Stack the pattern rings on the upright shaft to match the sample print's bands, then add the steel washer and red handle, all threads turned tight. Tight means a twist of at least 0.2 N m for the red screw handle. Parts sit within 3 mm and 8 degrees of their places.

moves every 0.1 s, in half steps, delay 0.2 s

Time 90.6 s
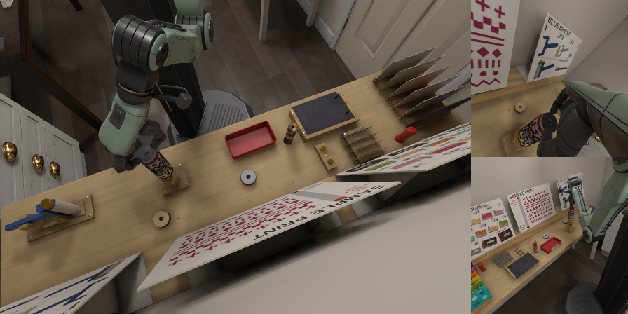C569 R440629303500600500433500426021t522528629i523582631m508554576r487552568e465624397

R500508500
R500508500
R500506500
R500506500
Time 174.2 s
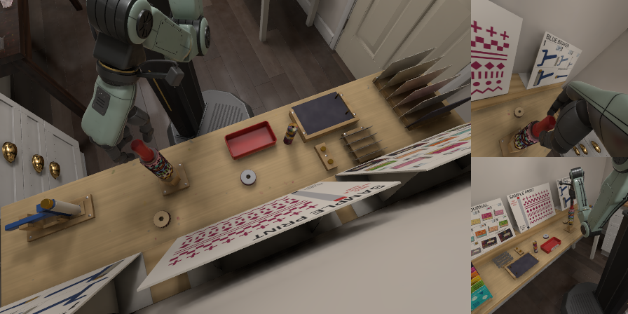C569 R441616303500600500439500421019t519529648i520584650m508551587r487549579e463621389

R487496510495506495500t501493500i500506500m500501501
R476494517491510491500t501490500i500509500
R467492523484514488500t500489500i499511500
R459490526480516485500t500489500i499511500
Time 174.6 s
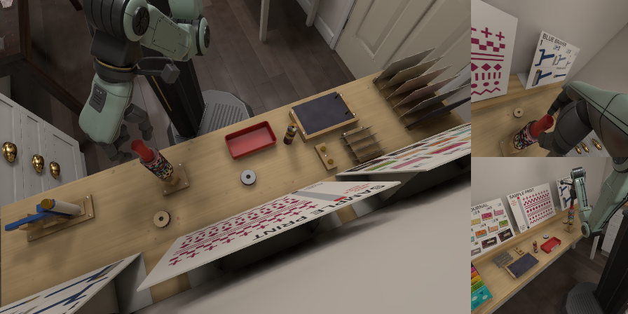C569 R439616304503600497436499423026t519525648i520588650m508552589r487548579e462621390

R453490525479518483500t500492500i500508500
R448492521479518481500
R448492517477518481500
R447492513477518481500i500501500
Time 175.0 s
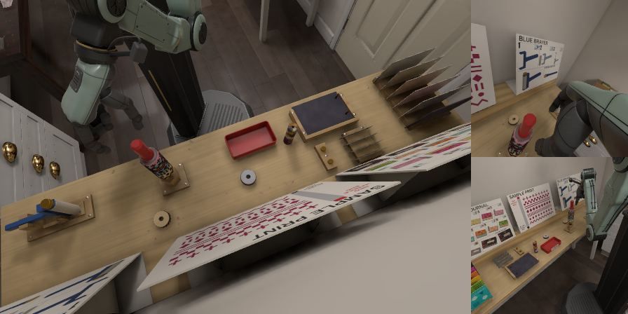C569 R428613309515596478426497433045t520512648i520600650m508553589r487548579e458624399

R445492510477518481500
R447494507477518483500
R450496505477518483500
R454498504480516485500
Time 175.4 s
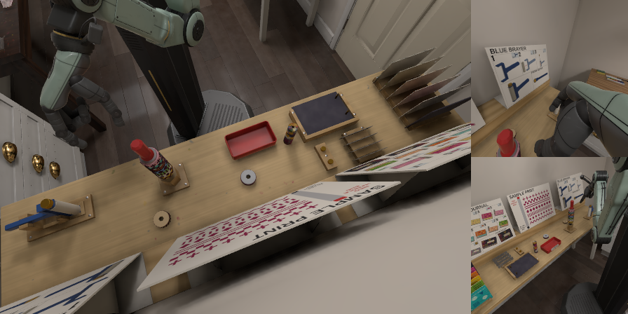C569 R417611311525588459417498445046t520512648i520601650m508553590r487548579e456625406

R468498502486512490500
R480498503491508493500
R490500501
R496500501498502498500
